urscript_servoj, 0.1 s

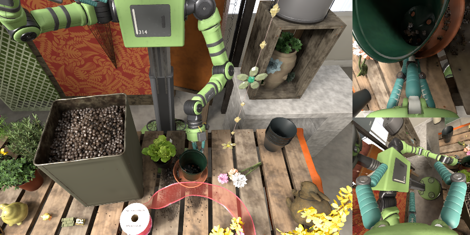R joints 97 46 -43 94 -30 94 -29, 329 -103 643, -35 80 -48, 93 37 -5, 102. L joints 14 25 -38 99 0 -72 35, 520 192 32, 57 12 -81, -5 -98 -18, 11. Torso joints 891. Camera 970 96 867, -63 0 -78, 1 100 -2
servoj([1.6863, 0.7978, -0.7542, 1.6492, -0.5268, 1.6369, -0.5009]) # right
rq_move(0) # right
servoj([0.2467, 0.4371, -0.6584, 1.7222, 0.0068, -1.2498, 0.6116]) # left
rq_move(227) # left
set_torso([0.891])

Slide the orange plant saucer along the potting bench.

servoj([1.6871, 0.8016, -0.7516, 1.6535, -0.5236, 1.6362, -0.4984]) # right
servoj([0.1886, 0.4424, -0.6489, 1.8253, -0.0529, -1.3304, 0.7021]) # left
rq_move(255) # left
